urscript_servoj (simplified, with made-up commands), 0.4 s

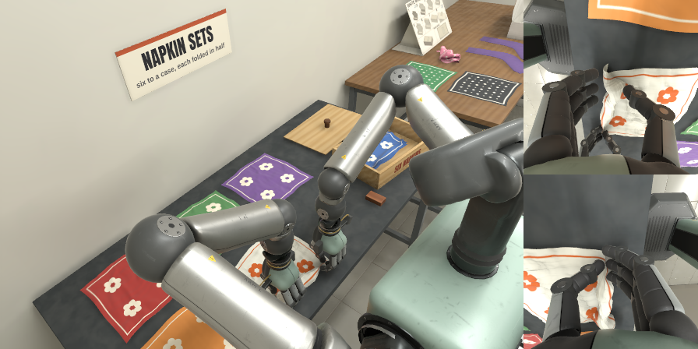R joints 116 23 -128 127 -55 4 4, 398 -114 24, 0 0 -100, -100 -6 0, 1, tips 0 -18 143, 23 -3 145, 0 0 146, -23 -2 145. L joints 118 19 -120 125 -59 10 16, 404 72 63, 1 0 -100, 100 7 1, 36, tips 0 28 145, 23 -26 147, 0 -26 147, -23 -26 147. Torso joints 651. Base. Camera -4 435 934, 59 -49 -64, -69 -72 -9
right: servoj([2.0301, 0.3940, -2.2295, 2.2148, -0.9581, 0.0744, 0.0677])
right: rq_move(254)
right: set_thumb([0.000, -0.018, 0.143])
right: set_index([0.023, -0.003, 0.145])
right: set_middle([0.000, 0.000, 0.146])
right: set_ring([-0.023, -0.002, 0.145])
left: servoj([2.0573, 0.3320, -2.0949, 2.1748, -1.0264, 0.1753, 0.2729])
left: rq_move(182)
left: set_thumb([0.000, 0.028, 0.145])
left: set_index([0.023, -0.026, 0.147])
left: set_middle([0.000, -0.026, 0.147])
left: set_ring([-0.023, -0.026, 0.147])
set_torso([0.651])
set_base([0.000, 0.000, 0.0000])

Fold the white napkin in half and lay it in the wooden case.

right: servoj([2.0348, 0.3956, -2.2269, 2.2170, -0.9600, 0.0786, 0.0690])
right: rq_move(196)
right: set_thumb([0.000, -0.024, 0.145])
right: set_index([0.023, 0.023, 0.147])
right: set_middle([0.000, 0.023, 0.146])
right: set_ring([-0.023, 0.023, 0.146])
left: set_ring([-0.023, -0.026, 0.146])
set_base([0.000, 0.000, 0.0003])
